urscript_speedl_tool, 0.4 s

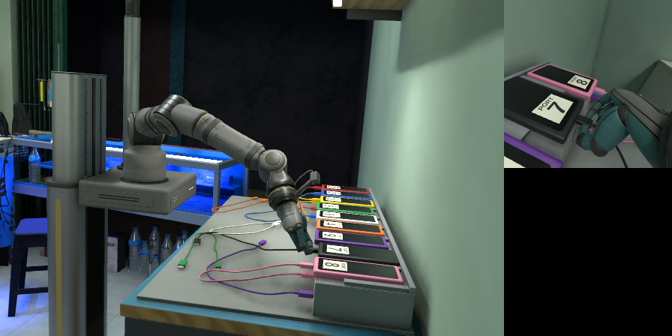R 143 327 914, 52 85 -10, -23 3 -97, 4, tips 13 27 90, 15 50 92, 6 38 53. Base. Camera 1250, 1 17 99, 100 -6 0

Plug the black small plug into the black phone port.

speedl(in_tool([-0.030, 0.001, -0.015, 0.01, -0.07, -0.15]), a=5)
rq_move(222)
set_thumb([-0.001, -0.009, 0.000])
set_index([-0.003, 0.012, 0.000])
set_middle([0.000, -0.001, 0.003])
set_base([0.000, 0.000, 0.000])
